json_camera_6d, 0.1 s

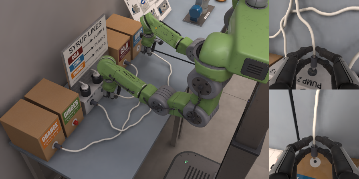R 85 -231 1765, 5 50 87, -47 78 -42, 3, tips 19 -9 147, 18 11 147, -18 15 144, -18 -15 144. L -107 21 1530, 7 50 86, -43 79 -42, 4, tips 19 10 147, 18 -10 147, -18 -15 144, -18 15 145. Base. Camera 1198, 0 -68 -74
{"right": {"position": [0.085, -0.231, 1.765], "rotation": [0.879, 0.389, -0.276, -0.474, 0.775, -0.417], "gripper": 0.003, "thumb": [0.019, -0.009, 0.147], "index": [0.018, 0.011, 0.147], "middle": [-0.018, 0.015, 0.144], "ring": [-0.018, -0.015, 0.144]}, "left": {"position": [-0.107, 0.021, 1.530], "rotation": [0.898, 0.347, -0.270, -0.435, 0.795, -0.424], "gripper": 0.004, "thumb": [0.019, 0.010, 0.147], "index": [0.018, -0.010, 0.147], "middle": [-0.018, -0.015, 0.144], "ring": [-0.018, 0.015, 0.145]}, "base": [0.000, 0.000, 0.000]}

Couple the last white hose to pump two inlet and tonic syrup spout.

{"right": {"position": [0.083, -0.231, 1.768], "rotation": [0.891, 0.363, -0.271, -0.450, 0.783, -0.430], "gripper": 0.000, "thumb": [0.019, 0.024, 0.125], "index": [0.018, -0.033, 0.114], "middle": [-0.018, -0.022, 0.121], "ring": [-0.018, 0.022, 0.121]}, "left": {"position": [-0.108, 0.019, 1.535], "rotation": [0.890, 0.355, -0.287, -0.449, 0.790, -0.417], "gripper": 0.000, "thumb": [0.018, -0.024, 0.125], "index": [0.018, 0.035, 0.113], "middle": [-0.018, 0.022, 0.121], "ring": [-0.018, -0.023, 0.120]}, "base": [0.000, 0.000, 0.000]}
